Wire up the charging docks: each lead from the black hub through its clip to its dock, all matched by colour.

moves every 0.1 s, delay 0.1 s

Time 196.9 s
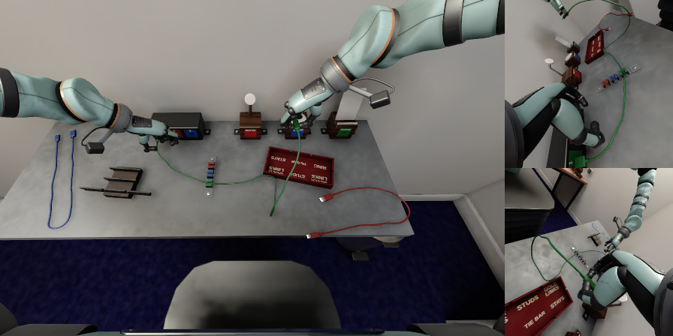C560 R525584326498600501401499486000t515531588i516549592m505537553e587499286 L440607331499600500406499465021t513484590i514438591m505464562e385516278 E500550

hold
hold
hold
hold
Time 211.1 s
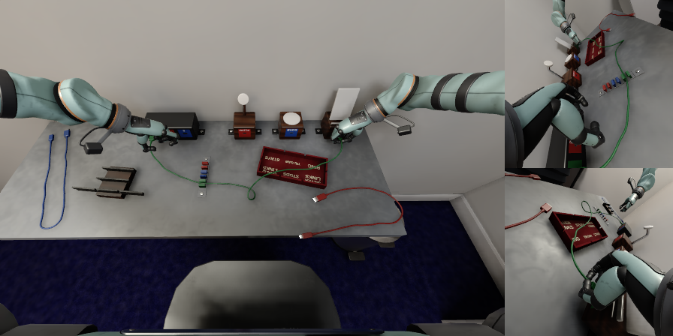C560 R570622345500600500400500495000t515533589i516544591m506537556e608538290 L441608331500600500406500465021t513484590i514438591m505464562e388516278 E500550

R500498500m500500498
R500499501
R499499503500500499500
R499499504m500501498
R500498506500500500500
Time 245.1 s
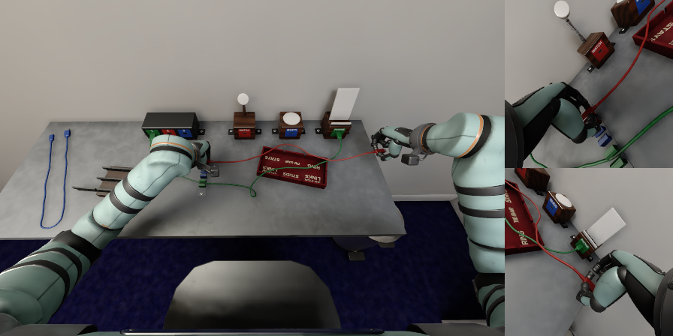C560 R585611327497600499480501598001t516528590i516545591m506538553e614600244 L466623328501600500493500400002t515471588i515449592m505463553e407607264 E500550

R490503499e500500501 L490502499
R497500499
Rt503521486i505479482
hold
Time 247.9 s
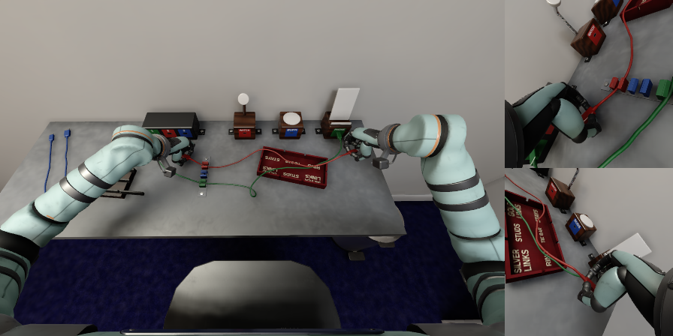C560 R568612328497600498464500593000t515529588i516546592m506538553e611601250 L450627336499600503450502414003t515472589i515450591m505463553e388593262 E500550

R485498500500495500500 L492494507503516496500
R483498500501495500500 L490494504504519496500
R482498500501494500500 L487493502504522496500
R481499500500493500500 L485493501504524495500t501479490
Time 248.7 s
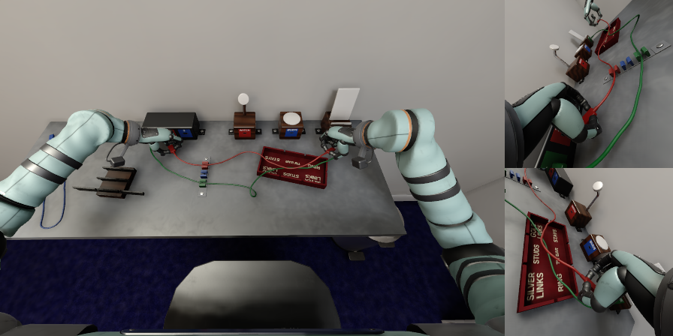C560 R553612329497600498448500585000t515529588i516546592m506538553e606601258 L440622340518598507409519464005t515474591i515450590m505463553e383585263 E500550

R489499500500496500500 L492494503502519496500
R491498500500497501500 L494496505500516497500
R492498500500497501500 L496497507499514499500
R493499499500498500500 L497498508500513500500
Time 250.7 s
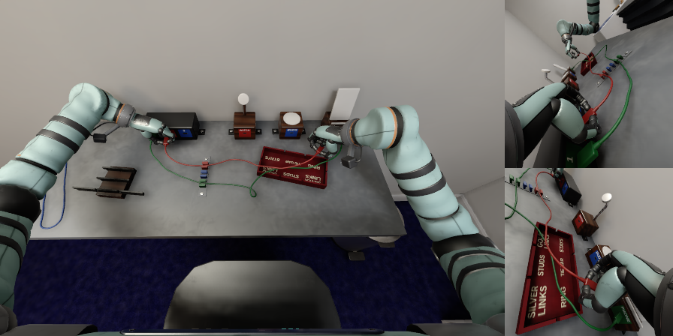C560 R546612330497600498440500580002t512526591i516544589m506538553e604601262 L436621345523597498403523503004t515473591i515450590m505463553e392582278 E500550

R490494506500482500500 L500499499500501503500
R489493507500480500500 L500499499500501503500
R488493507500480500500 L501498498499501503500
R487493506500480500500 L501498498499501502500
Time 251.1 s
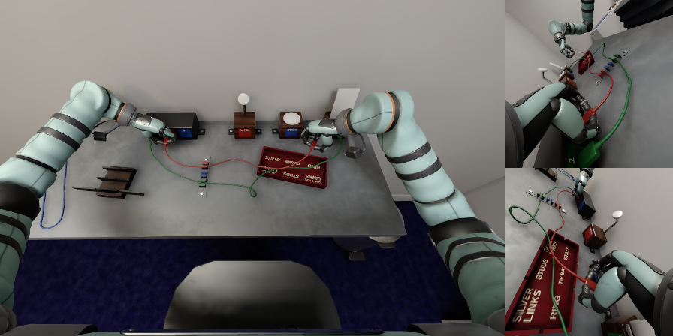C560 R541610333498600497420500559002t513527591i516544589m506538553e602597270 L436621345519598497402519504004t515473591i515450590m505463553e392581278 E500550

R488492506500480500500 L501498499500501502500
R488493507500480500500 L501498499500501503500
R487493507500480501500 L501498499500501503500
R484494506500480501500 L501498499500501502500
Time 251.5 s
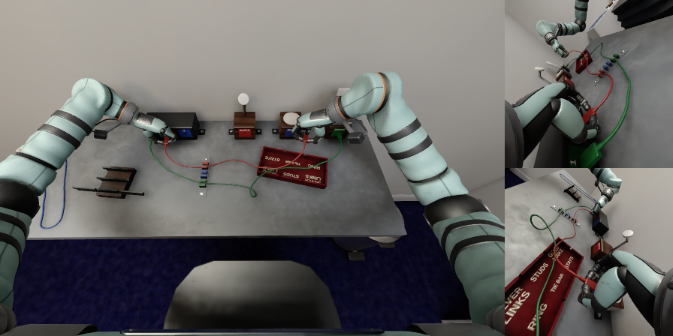C560 R536607336499600497405500532002t513527591i516544589m506538553e599591279 L436621345515599496401515506004t515473591i515450590m505463553e392580279 E500550

R478496504500480500500i504482487 L501498499500501502500
R472497503500481500500 L501498499499501503500
R467499501500483500500t507525482 L500498499499501503500
R463501499500485500500 L500498499500501502500t501477486i505520484
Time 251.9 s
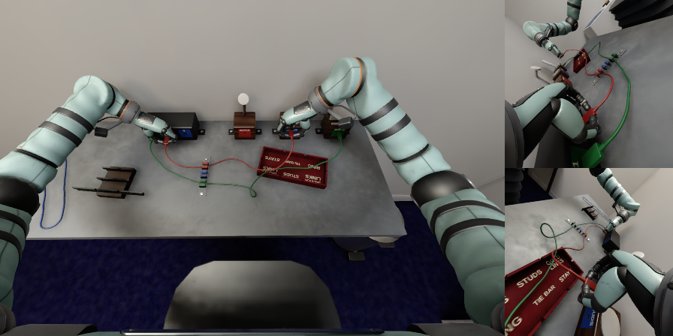C560 R524607338500600496400500504002t514527591i516545590m506538553e591586288 L436621345511599495401511507004t515473591i515450590m505463553e393579280 E500550

R462503498500488500500 L501498498500501502500
R463505498500491499500 L501498498500501503500
R465508499500498498500 L501498499500501503500
R468511499499505496500t501523484i505480483 L501498499500501503500
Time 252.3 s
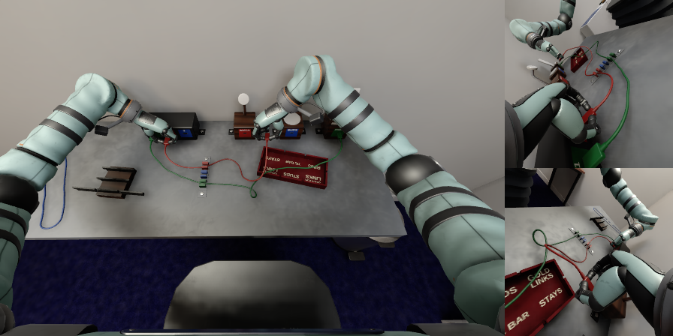C560 R508610338503600495400503491000t519529589i515546592m506538553e578584295 L436621345507600495401507509004t514472590i515450591m505463553e393578281 E500550

R473515499498511495500t500521486
R477516500497515495500t499519488i506478480 L502498499500501502500
R483515504497515497500 L502498499499501503500
R488513508498512498500 L501498499499501503500
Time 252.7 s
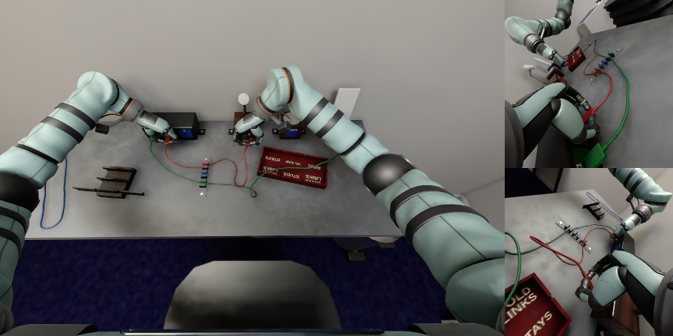C560 R497617339509599489401510510000t519530587i515547593m506538553e569587295 L436621345503600494401504510003t514472590i515450591m505463553e394577282 E500550

R494511512500510499500 L501498499500501503500
R498509513501508500500t499519490i506477479e493498502 L501498499500501503500t502479488i505521482
R500505508
hold
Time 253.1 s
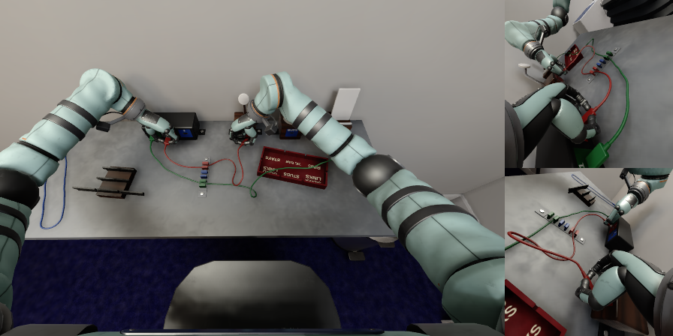C560 R495622344508599487403511521000t519530588i515547593m506538553e565586296 L436621345499600494401500511003t514472590i515450591m505463553e394576283 E500550

hold
hold
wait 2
L502498498
hold
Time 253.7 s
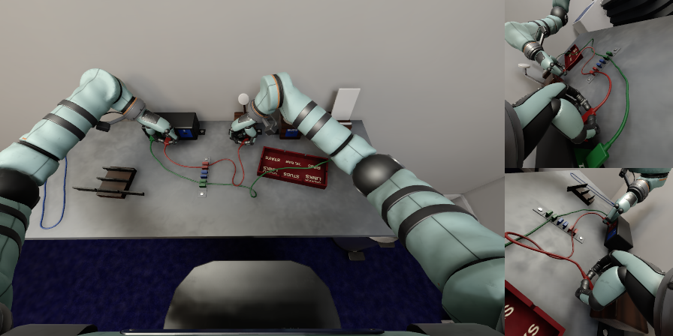C560 R495622344508599488403511521000t519530588i515547593m506538553e565586296 L436621345500600494401500511003t514472590i516450591m505463553e394576283 E500550

Rt498519490i506477478
L501498499
hold
hold
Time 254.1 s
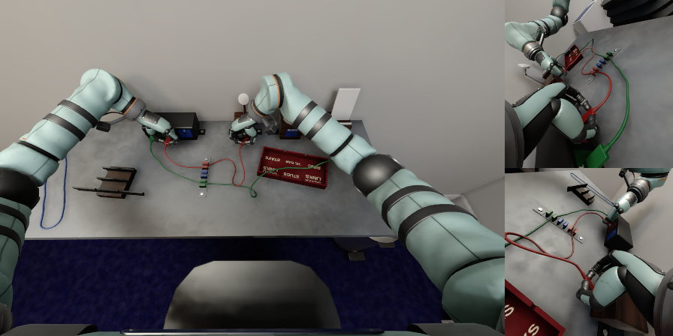C560 R495622344508599488403511521000t516529588i515547593m506538553e565586296 L436621344500600494401500511003t514472590i516450591m505463553e394576283 E500550

hold
hold
hold
hold
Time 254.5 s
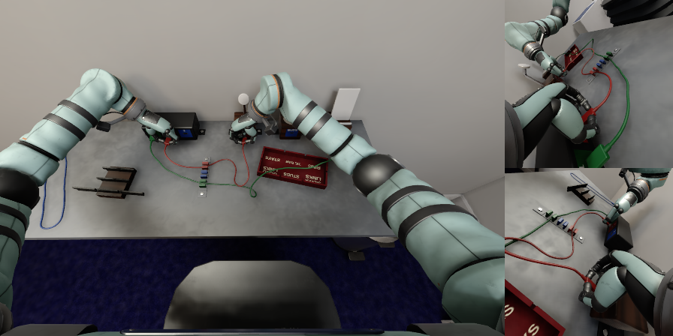C560 R495622344508599488403511521000t512529589i516546592m506538553e565586296 L436621344500600494401500511003t514472590i516450591m505463553e394576283 E500550

Lt504479488
hold
hold
Rt507520489
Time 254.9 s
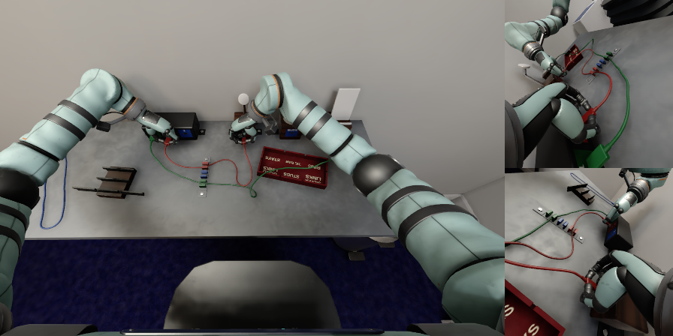C560 R495622344508599488403511521000t511529589i516546592m506538553e565586296 L436621344500600494401500511003t515472590i516450591m505463553e394576283 E500550

hold
hold
R501498499502498502500 L501498499500499499500
R501498499503495505500 L501498499500498497500
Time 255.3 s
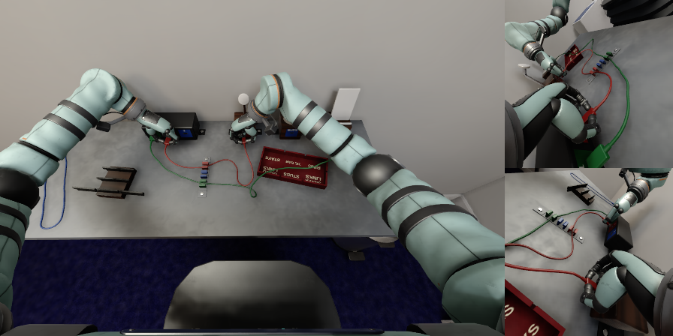C560 R495622344508599488403510520000t510529589i516546592m506538553e566587295 L436621344500600494401500511003t515472590i516450591m505463553e394577282 E500550

R502498499504493508500 L500498499500498496500
R502498500505492509500t508521488 L500498500500498495500
R502498500505492510500 L500498500500497494500
R501498500505491510500 L500498500500497494500
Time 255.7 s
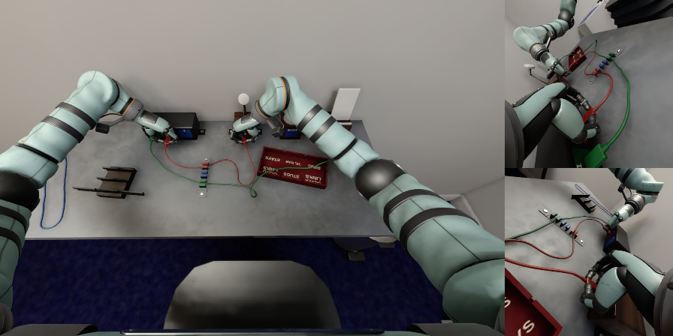C560 R495621345497600495401498510000t511529589i516546592m506538553e568590293 L436621345507600494401507508003t515472590i516450591m505463553e393578281 E500550

R501498500504491510500 L500498499500497494500
R502498499504491510500 L500498499500497494500
R502498500504491510500 L500498499500498494500
R502499500503491510500 L500499499500498495500
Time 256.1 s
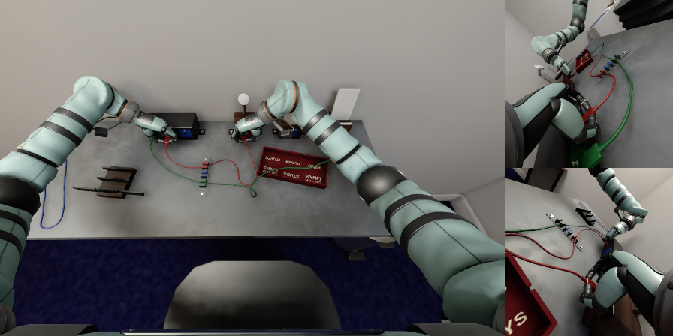C560 R495621345482598500402482495000t512529589i516546592m506538553e569592291 L436621345516598494401517503003t515472590i516450591m505463553e393580280 E500550

R502499500502492508500 L501499499500498496500
R501499500502494506500 L501498499500499497500
R501498499501497504500
Rt508521487i506479480
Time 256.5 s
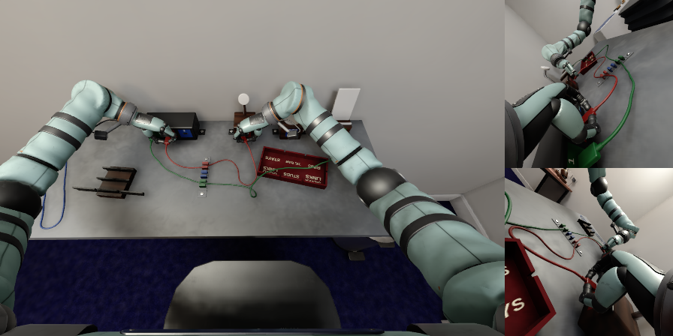C560 R495621346471596501405472484001t512529589i516546592m506538553e569592291 L436621345522597494403522501003t515472590i516450591m505463553e393581279 E500550

L501498499
hold
hold
Ri505480482
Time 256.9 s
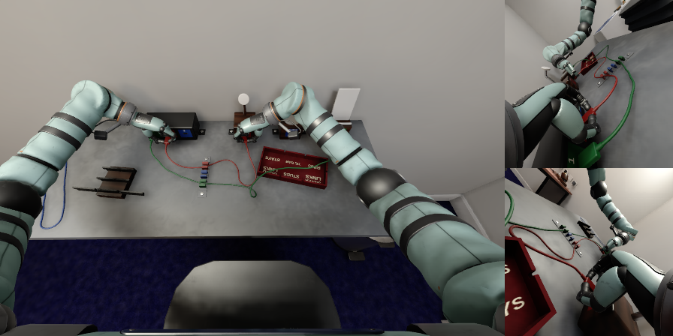C560 R495621346471596501405471484001t517528590i516545591m506538553e569593291 L436621345522597494403522501003t515472590i516450591m505463553e393581279 E500550

hold
hold
L501498501501503499500
L501499502501505498500
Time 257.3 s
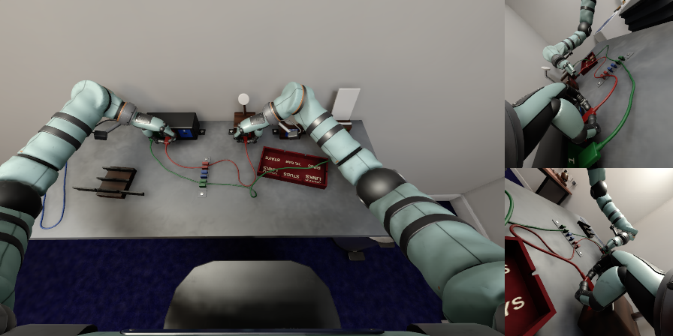C560 R495621346471596501405471484001t518528590i516545591m506538553e569592291 L436621345522597494403523502003t515472590i516450591m505463553e394581280 E500550

L501499503500504498500
L501498504
L500498504
L500499503500500501500
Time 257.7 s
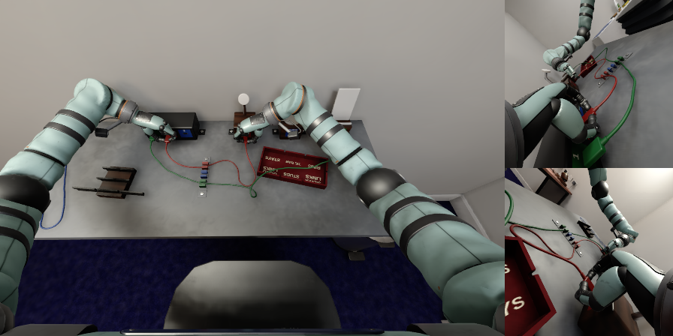C560 R495621346471596501405471484001t518528590i516545591m506538553e569592291 L436621347525597493403525507003t515472590i516450591m505463553e396580283 E500550

L500498504
L500498505
L500499505
L499499506
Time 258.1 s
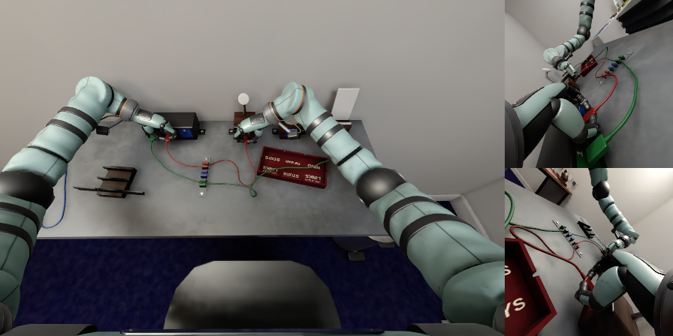C559 R495621346471596501405471484001t518528590i516545591m506538553e568592292 L436621349524597493403525507004t517472591i516450591m505463553e397580285 E500550

Rt500522486 L499499506
L499499506t501478484i504520486
L499499507
L499499508
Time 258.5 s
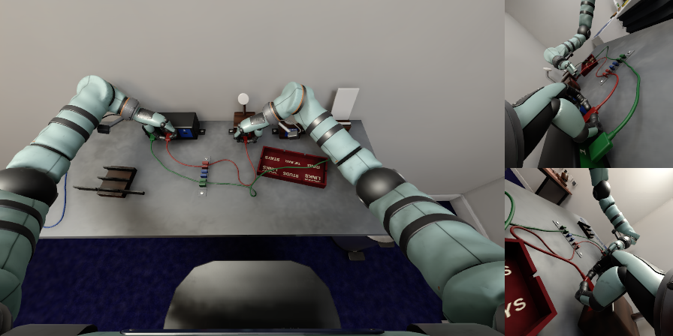C559 R495621347471596501406471484002t517528590i516545591m506538553e568592292 L436621350524597493403525507004t519473591i516450590m505463553e399579287 E500550

hold
L499499505
L499499501
L499499497
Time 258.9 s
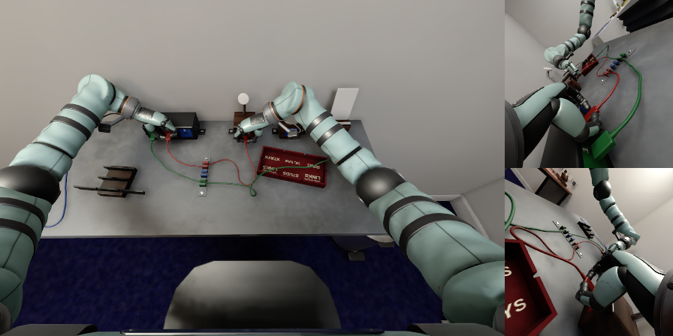C559 R495621347471596501405471484002t517528590i516545591m506538553e568592293 L436621351524597494403525507004t520472591i515450590m505463553e399579287 E500550

L499499497
hold
hold
L501498498500500500500
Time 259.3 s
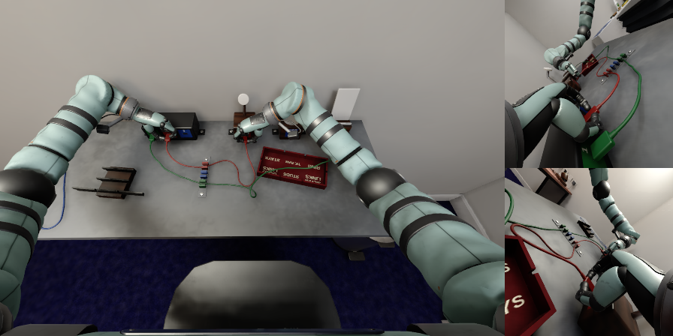C560 R495621346471596501405471484002t517528590i516545591m506538553e569592291 L436620349524597494403525507004t520473592i515450591m505463553e398579284 E500550

hold
L500498498
hold
L501498498500500500500
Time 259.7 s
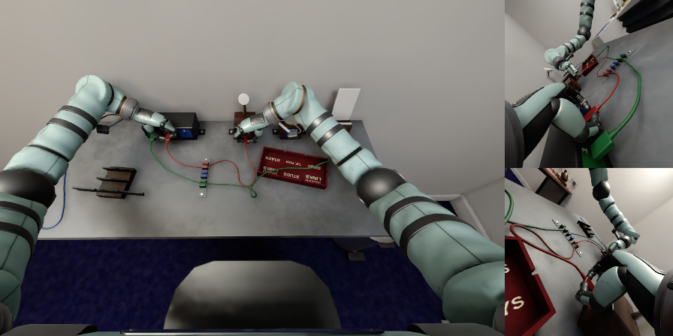C560 R495621346471596501405471484002t517528590i516545591m506538553e569592291 L436620349525597494404525507004t519473592i515450591m505463553e398579284 E500550

hold
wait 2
Lt499483490i503515491
Rt500523485i505479483 L501498498t500494497i501505498
Lt500501500i500499500
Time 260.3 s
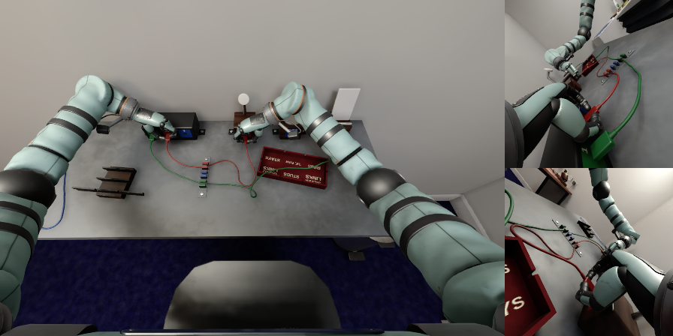C560 R495621346471596501405471484001t517528590i516545591m506538553e569593291 L437620349525597494404526508004t519473592i515450591m505463553e398580284 E500550

Lt500501500
Lt500502500i500498500
Lt500503500i500497500
hold
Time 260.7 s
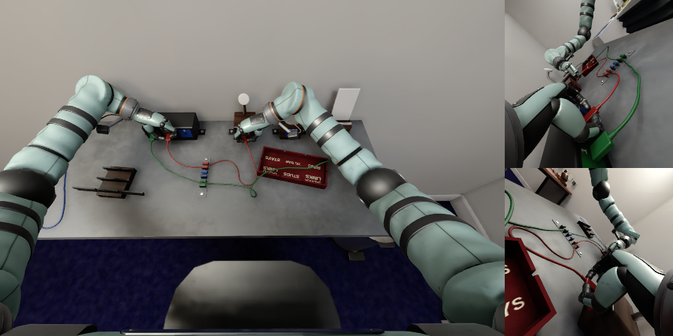C560 R495621346471596501405471484001t512528590i516546591m506538553e569592291 L437620349525597494404525507007t520475592i515448591m505463553e398580284 E500550

Li500499500
hold
hold
L501498499500500501500
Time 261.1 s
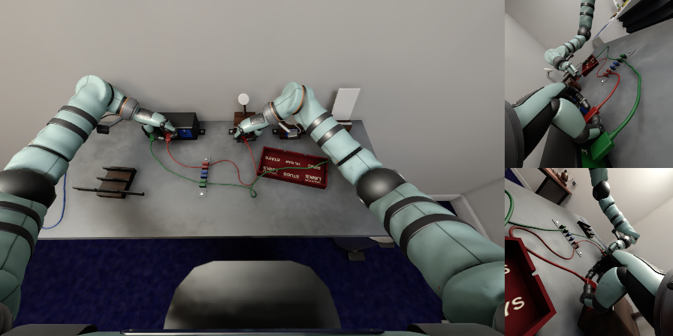C560 R495621346471596501405471484000t511529589i516546591m506538553e569592291 L437620349525597494404525507009t520477592i515447591m505463553e398580284 E500550

L500499497500499503500
L499500496500499505500
L499500496501500505500
L500499496501500504500t500502500
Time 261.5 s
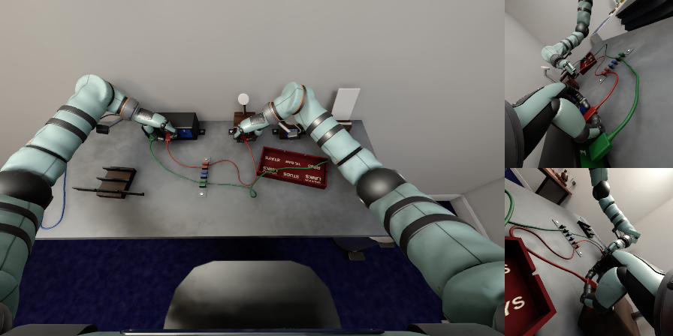C560 R495621346471596501405471484000t510529589i516546591m506538553e569592291 L436621348519598495402519507008t519476592i515447591m505463553e396579283 E500550

Rt508522486 L501499496501499504500
L501499496502499505500i499500500
L500499496502499505500t501502500
L500499496501499504500
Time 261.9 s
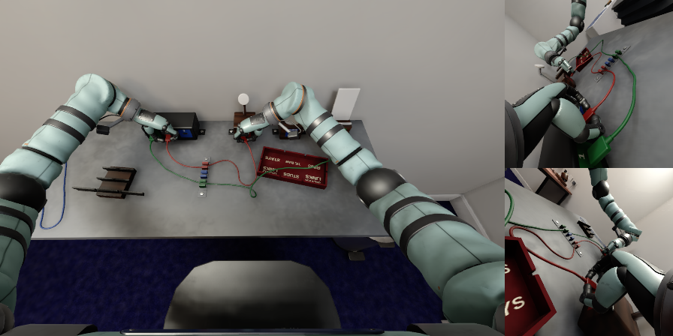C560 R495621346471596501405471484001t511528590i516546591m506538553e569593291 L436621347512599497401512506009t519476591i515446591m505463553e394579281 E500550

L501499496501500504500
L501498496501500504500t501502500
L501498496501499505500
Rt508522485i505479483 L501499496501499505500
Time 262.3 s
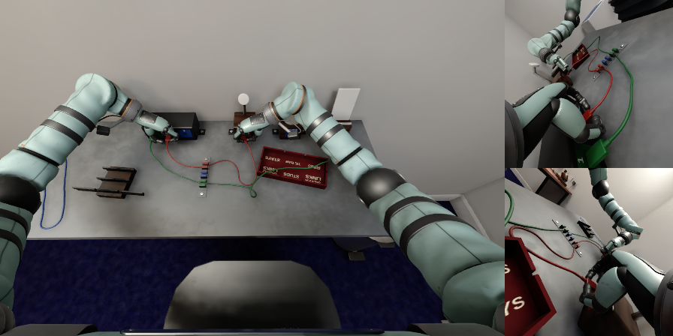C560 R495621346471596501405471484001t511528590i516546591m506538553e569592291 L436621346505600499400505505011t520478591i515446591m505463553e393579280 E500550

L501499496501500504500
L501499497501500504500t499500500m500500502
L501498498t497499500m500501505
Lt496498500i500499501m500500505
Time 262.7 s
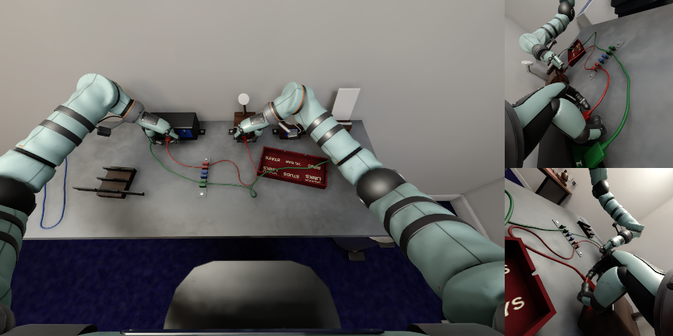C560 R495621346471596501405471484001t516528590i516546592m506538553e569592291 L436622345500600500400500505011t519478591i515446591m505463555e392578280 E500550

Lt496498500m500500505
Lm500500505
Lt498499499
Li500501500
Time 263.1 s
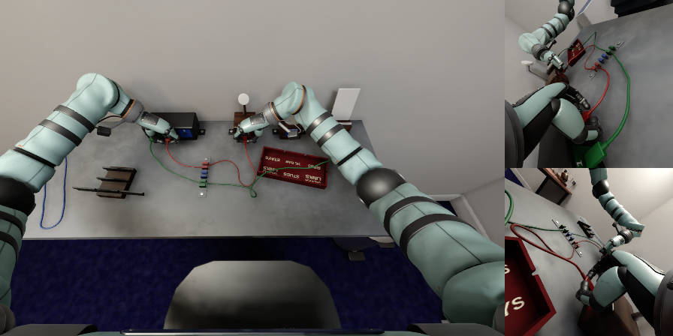C560 R495621346471596501405471484001t518529589i515546592m506538553e569592291 L436622345500600500400500505009t515476591i515445592m505464561e392578280 E500550

Lt499495500i500505500
hold
Rt501521487i506479481 Lt500496500i501505500
Lt500502500
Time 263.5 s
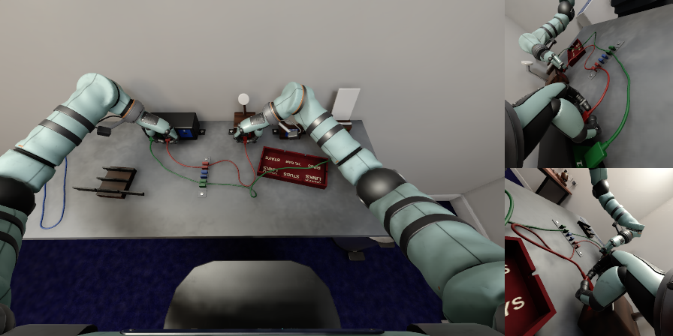C560 R495621346471596501405471484001t518529589i515546592m506538553e569592291 L436622345500600500400500505003t514472591i515450592m505464562e392578280 E500550

Lt501497497i501506497
Lt501491494i502510493m500500497
hold
Lt501490496i502510495
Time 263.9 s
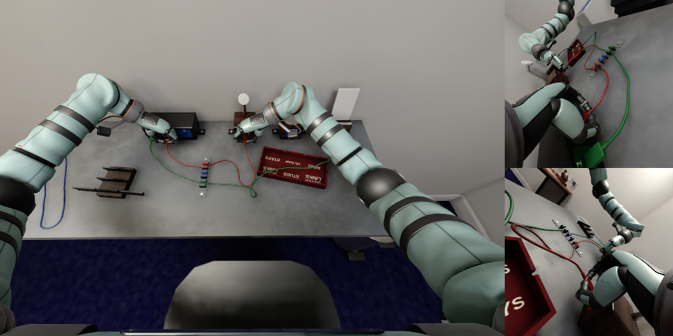C560 R495621346471596501405471484001t518529589i515546592m506538553e569592291 L436622345500600500400500505000t516469588i517455589m505463560e392578280 E500550

Li501508497m500500497
hold
Lt500491496i502509496m500500497
hold
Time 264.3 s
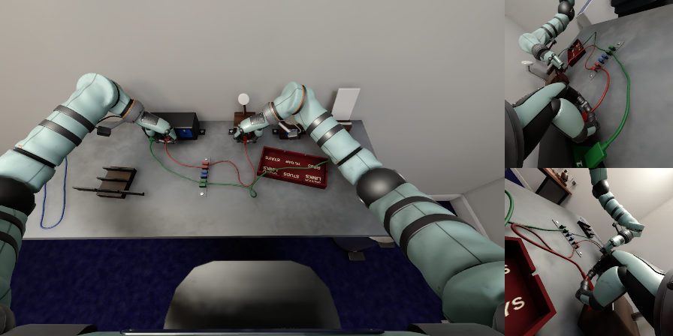C560 R495621346471596501405471484001t518529589i515546592m506538553e569592291 L436622345500600500400500505000t516469589i516456590m505463557e392578280 E500550

Rt500521488i506478480 Lt500490495i502509495m500500498
L502499499t501488494i503511493m500500498
L502499500t501489495i502510494m500500498
L502498501t501487494i503511493m500499498
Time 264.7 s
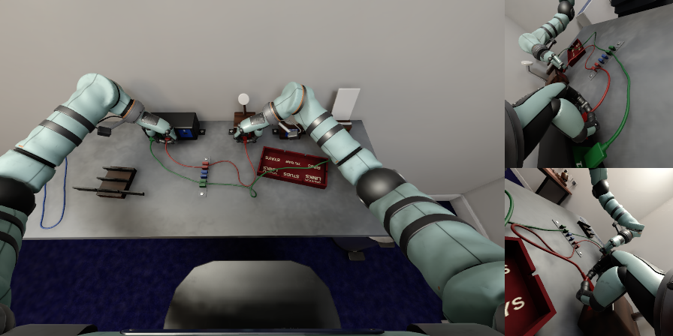C560 R495621346471596501405471484001t517529589i515546592m506538553e569592291 L436622346500600500400500505000t516469589i516456590m505463554e392578280 E500550

L502498503
L502498504t501485491i503513491
L501498505500500501500t501483489i504515489
L501499506t501481487i504517487
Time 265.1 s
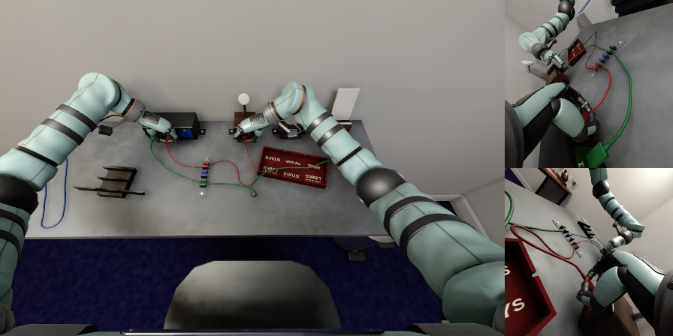C559 R495621346471596501405471484001t516528589i515546592m506538553e569592292 L436622347500600500400500505000t517468590i516456590m505462553e393578282 E500550

L501499506t502479485i505519485
Lt502478484i505520484
hold
L501498503
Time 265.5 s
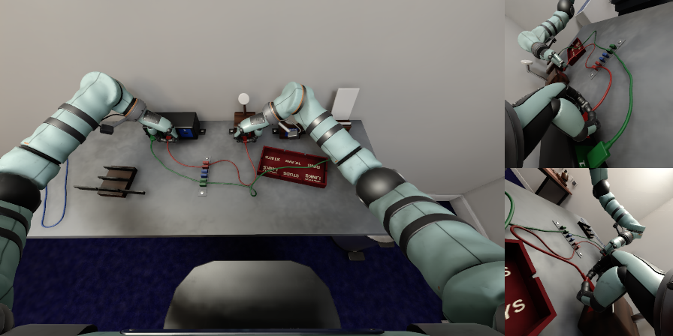C559 R495621347471596501405471484001t516528589i515546592m506538553e569592293 L436622348499600500400499505000t517468589i516457590m505462553e394578283 E500550

L501498499i505520483
L501499498
hold
hold
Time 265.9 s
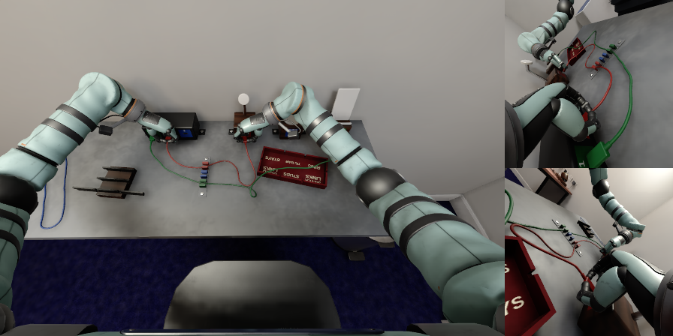C560 R495621346471596501405471484001t516528589i515546592m506538553e569592291 L436622346499600500400499505000t517468589i516457591m505462553e393578281 E500550

R501498499502501499500 L501498499
R500498499504502497500
R500499499506503496500
R500499499506504495500
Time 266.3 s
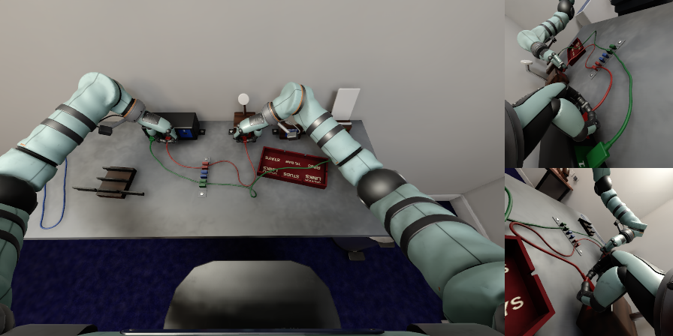C560 R495621346475597507404476486001t516528589i515546592m506538553e570593290 L436622346499600500400499505000t517467589i516457591m505462553e392578280 E500550

R500499499506504495500
R500499499506504495500 Lt501480487i504518486m500499499
R501498499505503496500 Lt500484491i503515490m500499498
R501498499504503497500t501521488i506478479 Lt499488494i502511493
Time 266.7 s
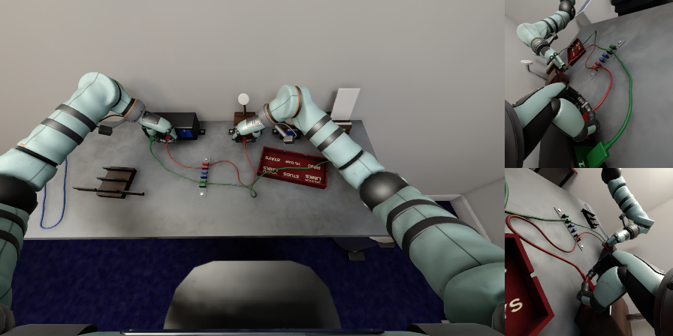C560 R495621346483597516402484490001t516528589i515546592m506538553e571594290 L436622346499600500400499505000t517467590i516457591m505462552e393578281 E500550

Li502511493
Lt500487493i503512492m500500501
Li502512492
Lt500486492i503514491
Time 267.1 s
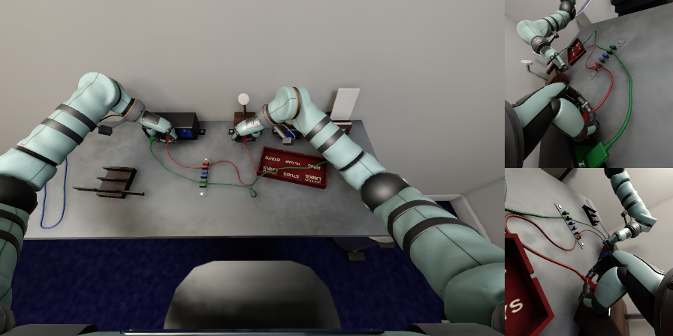C560 R495621347484597518401486491001t511528589i516546591m506538553e572594289 L436622346499600500400499505000t517468590i516456592m505462552e392578281 E500550

Lt501483490i504516489
Lt501482488i504517487
Rt509522487i505480483 Lt501480486i504518485
Lt502479485i505519484m500501500
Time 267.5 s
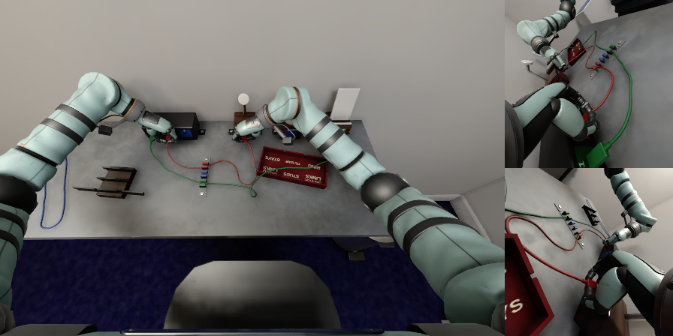C560 R495621347484597518401486491000t508528590i516543589m506538553e571594289 L436622346499600500400499505000t517468590i516457592m505462552e392578281 E500550

Rt510523485i504482485 Lt502478484i505521482
Rt510521487i504483487m500500499 Lt502477482i505521480
Rt510518490i503486490
Rt510516491i503487492 Lt502479485i505520483
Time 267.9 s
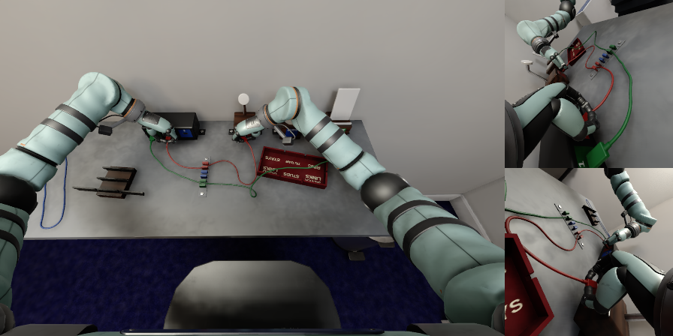C560 R495621347484597518401486491001t509527590i516544590m506538552e571594289 L436622346499600500400499505000t517467590i516457591m505462552e392578281 E500550

Rt509515492i502489493 Lt501481487i504518485m500500501
Rt507514492i502489493 Lt501483489i504516488
Rt504513493i502489493 Lt500486492i503514491m500500502
Rt503512494i502490494 Lt500489494i503511493m500500502
